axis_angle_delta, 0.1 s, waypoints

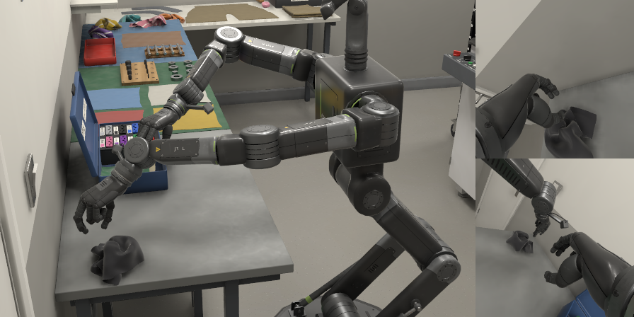R 603 7 1041, 35 31 -88, 66 58 47, 44, tips 15 18 124, 24 76 126, 6 76 125, -10 41 66, -21 40 59. L 769 216 954, 16 7 -98, -91 -37 -18, 37, tips 15 -21 124, 23 -73 125, 6 -73 126, -10 -40 66, -21 -39 60. Base. Camera 671 1631 1808, -17 -88 -44, -98 19 -1

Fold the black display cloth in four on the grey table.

right position: 0.1 0.1 0.0; rotation: -0.91 -0.24 -0.34 0.2; thumb: 0.0 0.0 0.0; middle: 0.0 -0.1 0.0; ring: 0.0 0.0 -0.1; little: 0.0 0.0 0.0
left position: 0.0 0.0 -0.4; rotation: 0.34 -0.54 -0.77 0.9; gripper: 3.7; thumb: 0.0 0.0 0.0; index: 0.1 0.1 0.0; middle: 0.0 0.0 0.0; ring: 0.0 0.1 0.0; little: 0.0 0.0 0.0
base: 0.0 0.0 0.0
